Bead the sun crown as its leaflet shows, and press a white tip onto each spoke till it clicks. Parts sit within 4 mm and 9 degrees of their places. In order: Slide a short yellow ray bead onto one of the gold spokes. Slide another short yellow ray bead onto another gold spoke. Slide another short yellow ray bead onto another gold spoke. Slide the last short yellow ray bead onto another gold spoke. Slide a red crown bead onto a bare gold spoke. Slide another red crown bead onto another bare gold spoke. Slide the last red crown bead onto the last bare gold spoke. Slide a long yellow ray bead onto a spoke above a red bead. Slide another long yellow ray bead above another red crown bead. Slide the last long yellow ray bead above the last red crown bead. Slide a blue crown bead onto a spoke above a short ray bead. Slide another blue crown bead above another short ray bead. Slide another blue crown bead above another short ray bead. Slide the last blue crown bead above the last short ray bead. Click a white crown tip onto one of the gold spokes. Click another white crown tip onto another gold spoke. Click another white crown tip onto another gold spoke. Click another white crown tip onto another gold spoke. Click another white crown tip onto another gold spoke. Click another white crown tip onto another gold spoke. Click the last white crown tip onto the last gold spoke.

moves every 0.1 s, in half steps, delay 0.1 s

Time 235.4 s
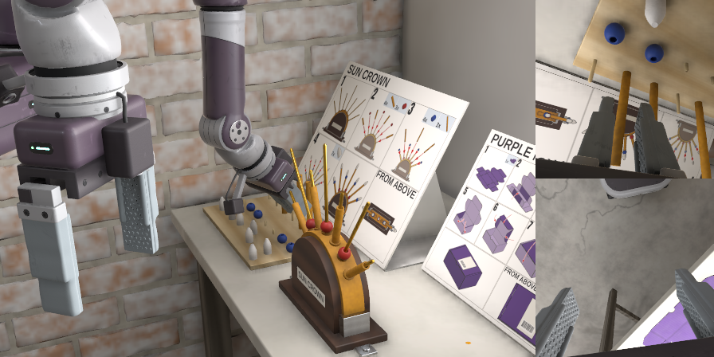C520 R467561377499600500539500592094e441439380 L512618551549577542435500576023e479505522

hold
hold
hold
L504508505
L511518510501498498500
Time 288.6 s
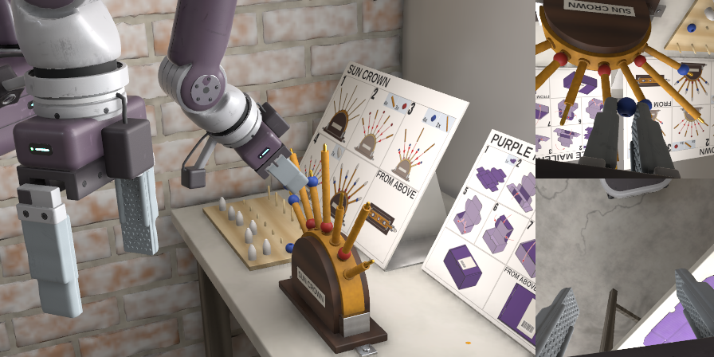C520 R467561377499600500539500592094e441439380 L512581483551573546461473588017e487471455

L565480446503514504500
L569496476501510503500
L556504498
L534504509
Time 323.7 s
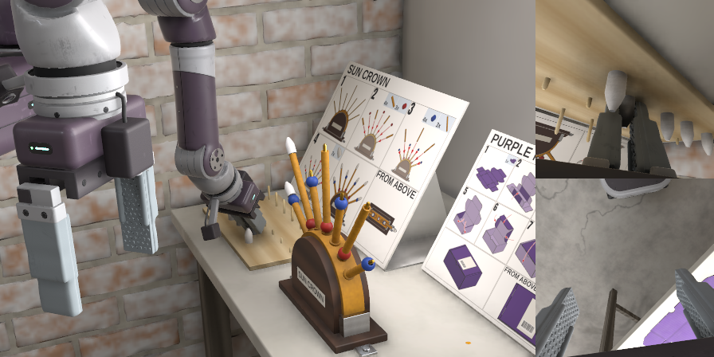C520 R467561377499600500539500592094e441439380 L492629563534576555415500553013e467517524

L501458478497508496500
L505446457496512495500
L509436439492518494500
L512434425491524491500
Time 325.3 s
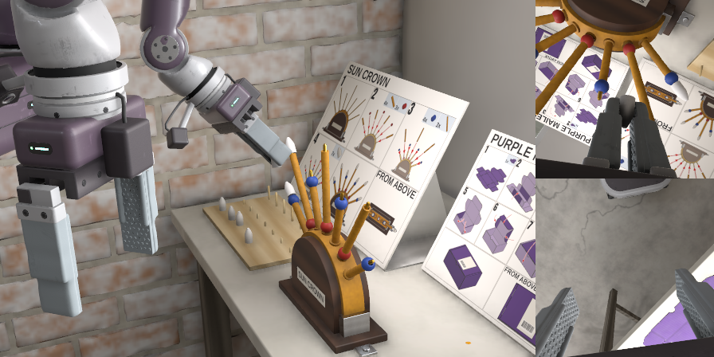C520 R467561377499600500539500592094e441439380 L508579506568573503465529589013e470469506

L554496492497508496500
L533502502
L512502502
L502498501
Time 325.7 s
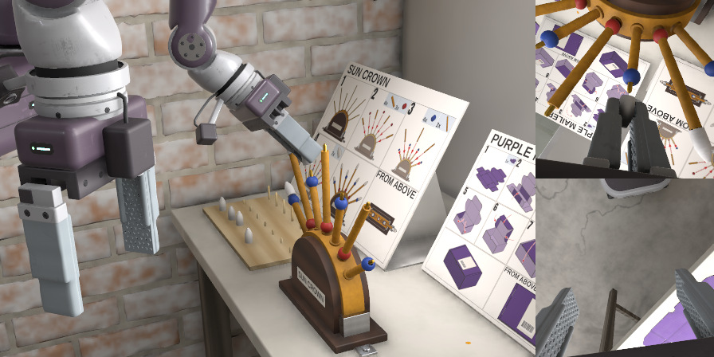C520 R467561377499600500539500592094e441439380 L517579505569572499469531590013e475469504

hold
hold
L499500497
L499504497
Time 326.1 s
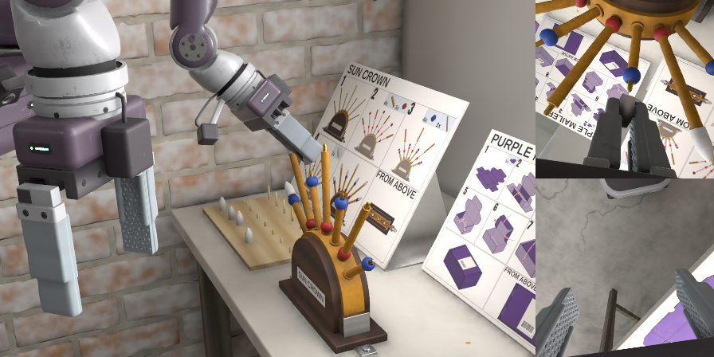C520 R467561377499600500539500592094e441439380 L517579505569572500469531590013e475469504

L499506497
L499508497
L499508497
L499508497502500501500
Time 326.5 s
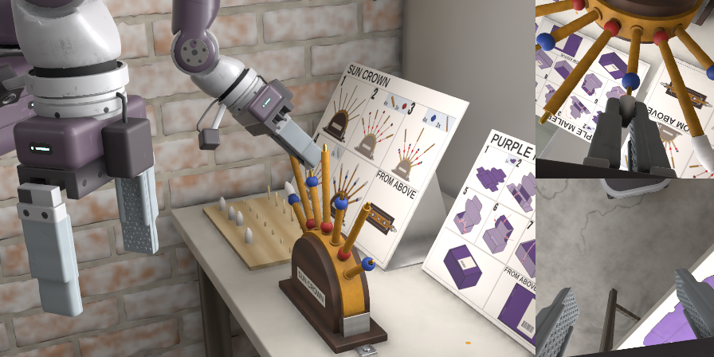C520 R467561377499600500539500592094e441439380 L517582505569572500469531590013e476472505

L498508495
L498508495
L500508496
L497506496
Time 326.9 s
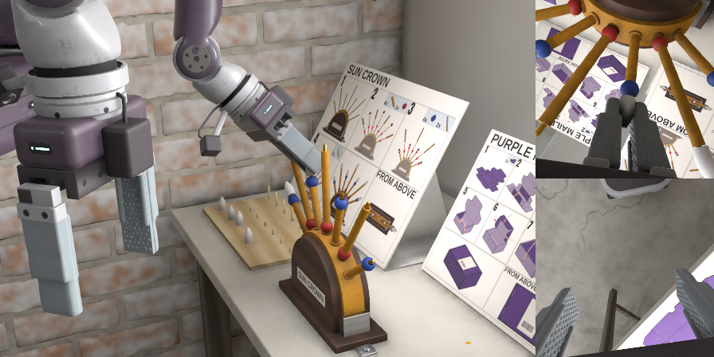C520 R467561377499600500539500592094e441439380 L517583504569572500468530590013e477473504

L498508495
L498508495499500502500
hold
hold
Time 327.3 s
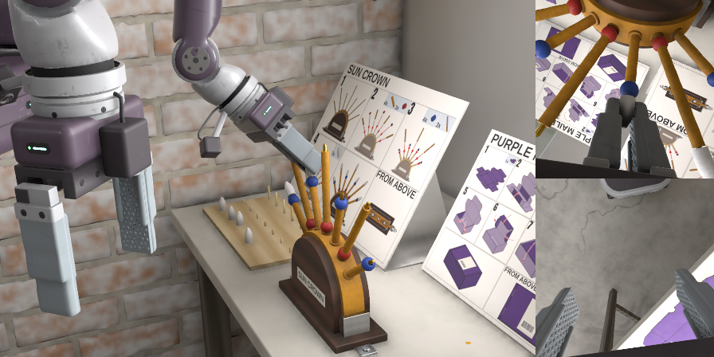C520 R467561377499600500539500592094e441439380 L517583504570572500468530590013e477474504

L497504496
L496498498499500502510
L496498498499500502508
hold
L498496499
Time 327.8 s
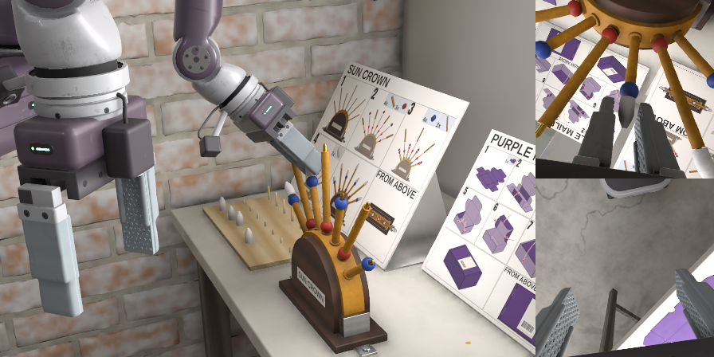C520 R467561377499600500539500592094e441439380 L517584504569573500468530590021e477473504

hold
hold
hold
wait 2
L486494497
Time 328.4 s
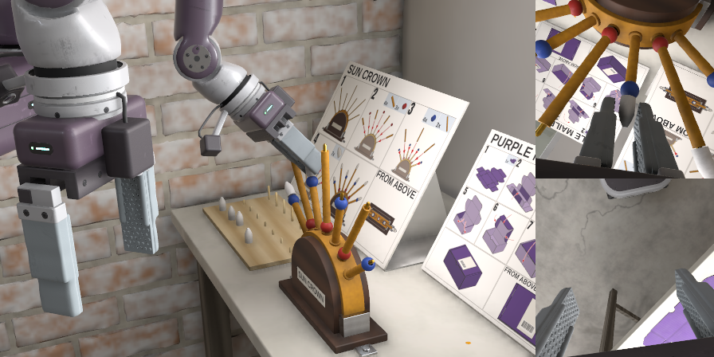C520 R467561377499600500539500592094e441439380 L517583504569573500468530590021e477473504

L472488492
L455482487
L439482488500498500500
L434504510504490502500
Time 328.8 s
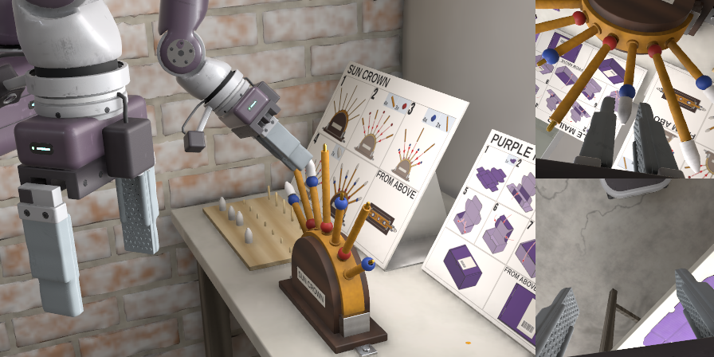C520 R467561377499600500539500592094e441439380 L508580502569573500468530590021e472470506

L440532541508480506500
L451552562511474510500
L459564573512470511503
L462568577512468511500
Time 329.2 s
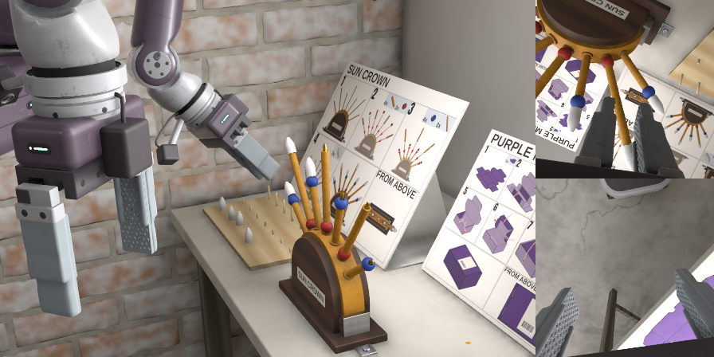C520 R467561377499600500539500592094e441439380 L498590514563576517451522584024e467479513

L462568577514466512500
L461566574514466512500
L461566574514466512500
L461566574514466512500
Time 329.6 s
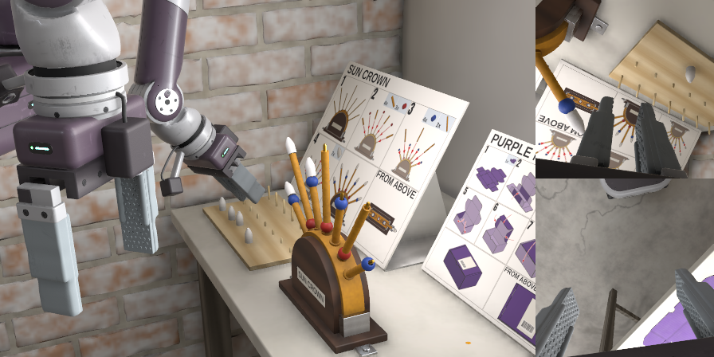C520 R467561377499600500539500592094e441439380 L491605531551577537431511572024e466493517

L463564573514468512500
L473562567511474510500
L486558556508482506500
L496542537504490505500
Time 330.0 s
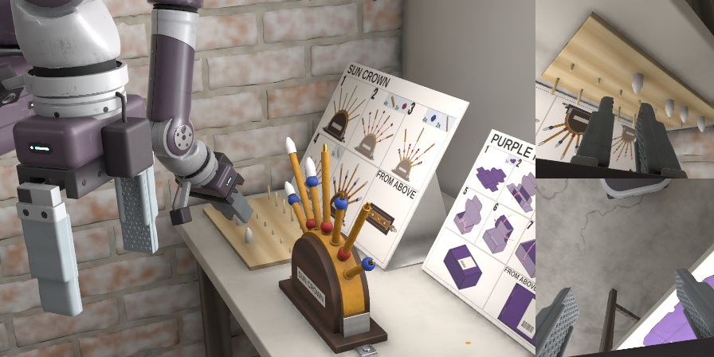C520 R467561377499600500539500592094e441439380 L486619546539577551419502559024e466507520

L503526520
L502512508
L499502502500498500500
hold
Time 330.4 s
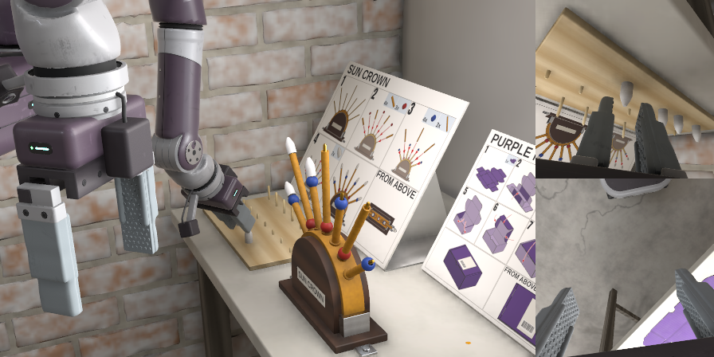C520 R467561377499600500539500592094e441439380 L486623549537577553418500557024e467511521

hold
L505508507
L510518515503500499500
L511524517
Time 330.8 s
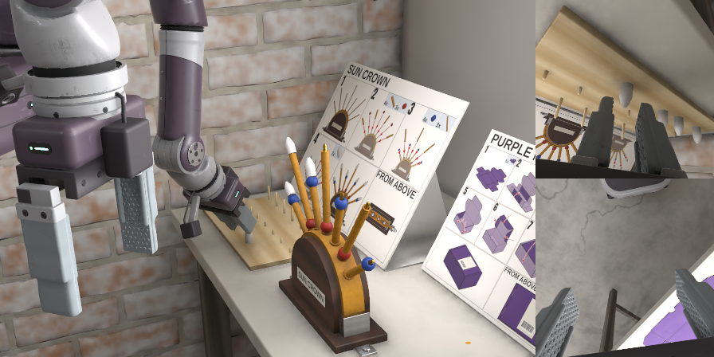C520 R467561377499600500539500592094e441439380 L488625551537576553418500557024e467513521

L509524516
L509518514
L504512509
L503506506
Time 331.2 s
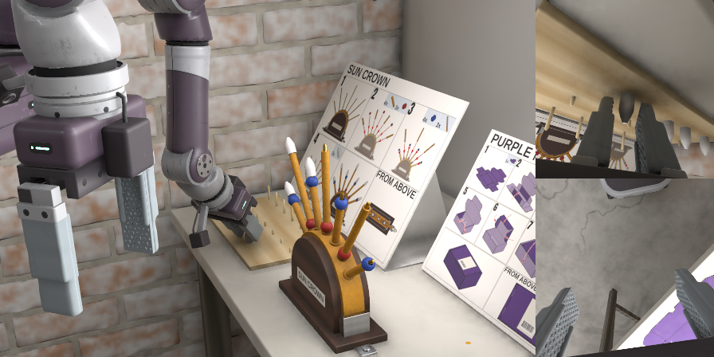C520 R467561377499600500539500592094e441439380 L490630554537576554418500557024e467518521

hold
L500500500
L498498499500500500483
L498498499
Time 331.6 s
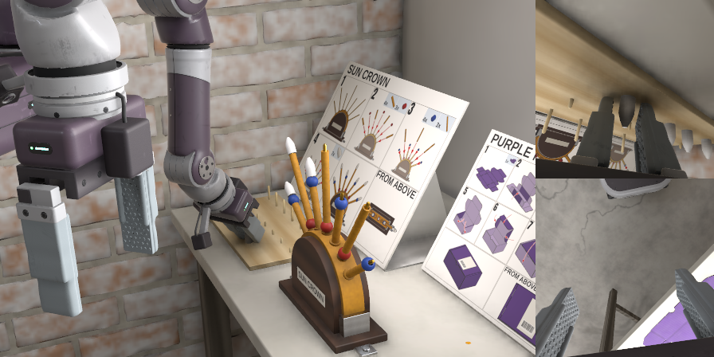C520 R467561377499600500539500592094e441439380 L490630554537576554418500557023e467518521

hold
hold
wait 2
L498486499
L498472495
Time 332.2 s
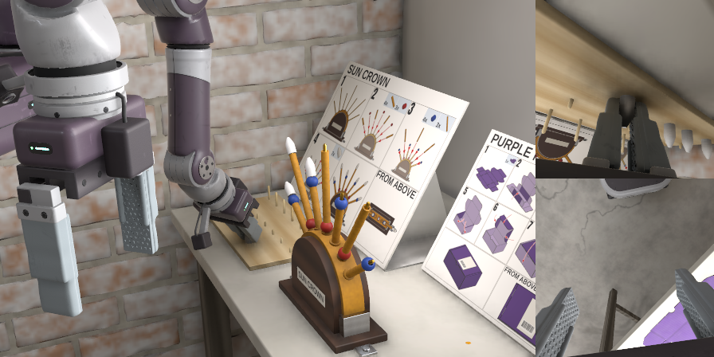C520 R467561377499600500539500592094e441439380 L490630554537576554418500557013e467517521

L501456478500504500500
L504442459500510500500
L506432442500516500500
L508430430498518499500
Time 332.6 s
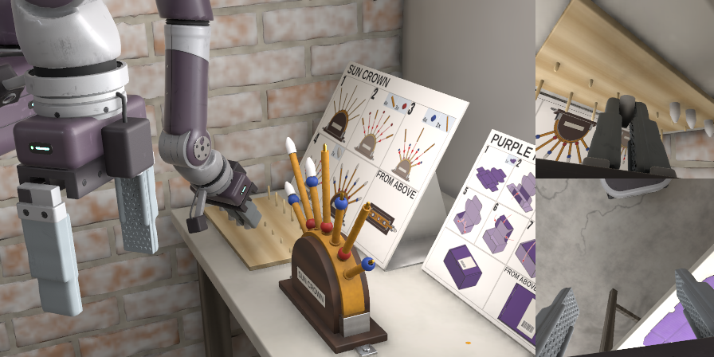C520 R467561377499600500539500592094e441439380 L491618546540576551421500562013e469506519

L512428425499520497500
L516428427501520498500
L520428427501520498500
L527428428500522500500
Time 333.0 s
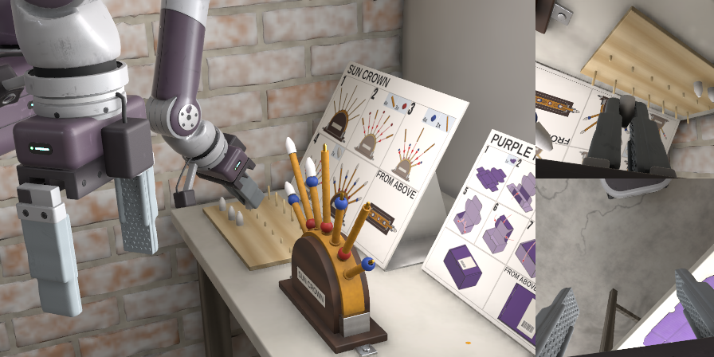C520 R467561377499600500539500592094e441439380 L494602530547576545431500572013e473491510

L532428431500522500500
L536428433499520497500
L542430434499520497500
L547430437500522500500
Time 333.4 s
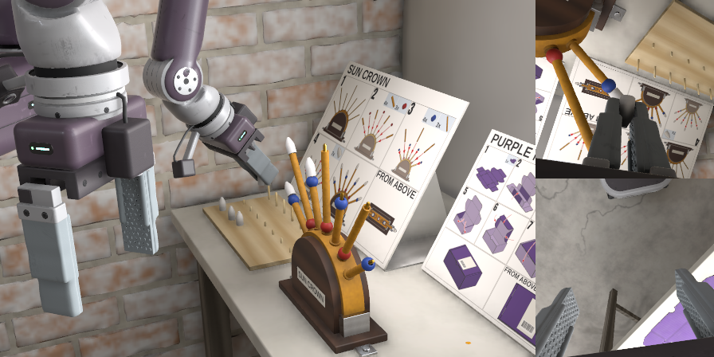C520 R467561377499600500539500592094e441439380 L500589517552576538441500580013e476479501

L551428439500522500500
L552428439498520499500
L552430439498520499500
L551432441499520497500
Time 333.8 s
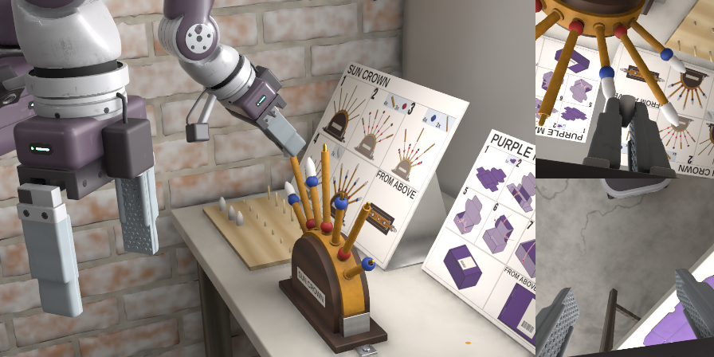C520 R467561377499600500539500592094e441439380 L512572502558576529455500589013e475460484

L549442442501520498500
L544458446500520500500
L530486464
L513510484498506499500
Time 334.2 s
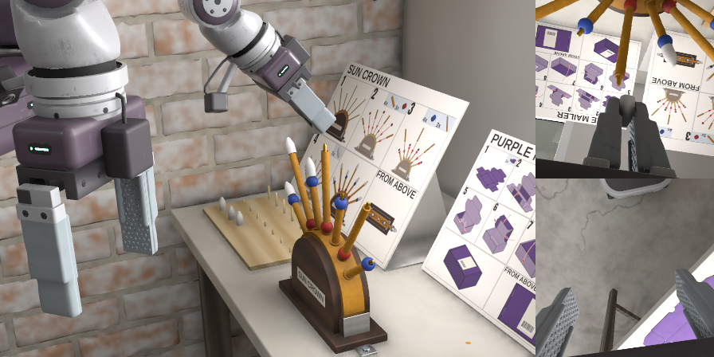C520 R467561377499600500539500592094e441439380 L521564491561576522465500594013e473453477

L505512496
hold
hold
L496498498
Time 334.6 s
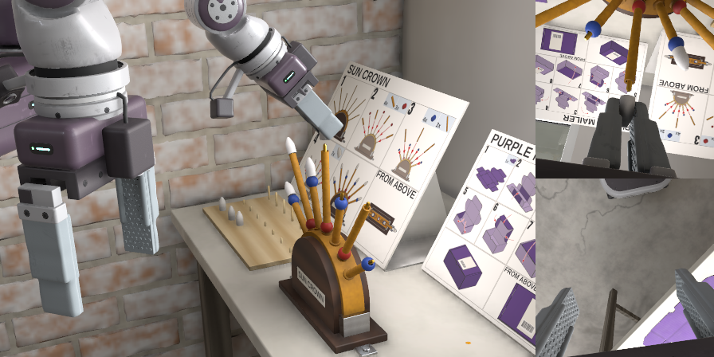C520 R467561377499600500539500592094e441439380 L522566491561576521467501594013e475454477

hold
L498502499
L498506499
L498508499
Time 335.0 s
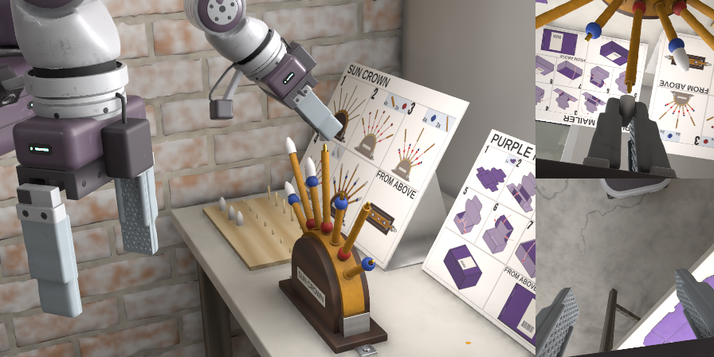C520 R467561377499600500539500592094e441439380 L522567491561576521467501594013e475455477

L498508499
L496510500
L496510500
L496508498
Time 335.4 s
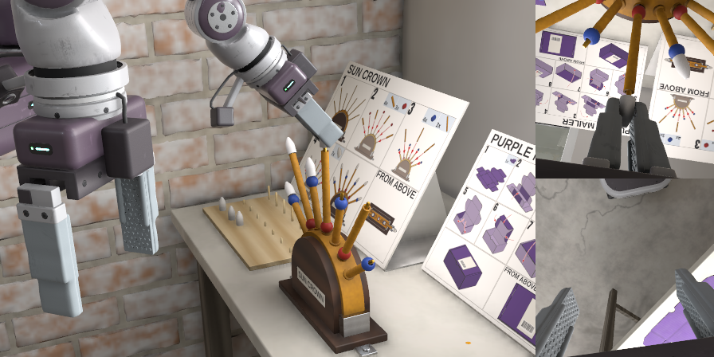C520 R467561377499600500539500592094e441439380 L522569491561576521467501594013e477457477

L496508498
L496508498
L496510498
L496508498
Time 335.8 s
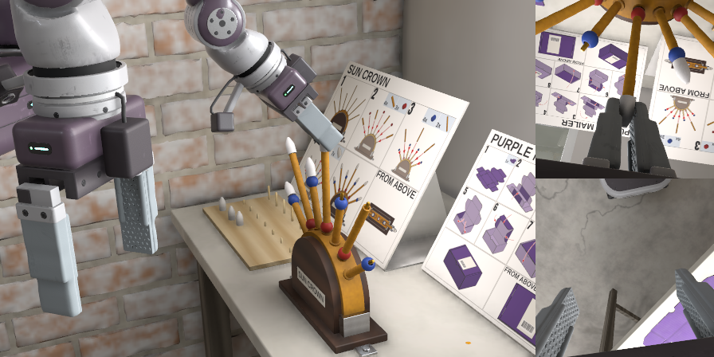C520 R467561377499600500539500592094e441439380 L522570491562575522467501594013e478458477

hold
hold
L496502498
L496498498499500502510
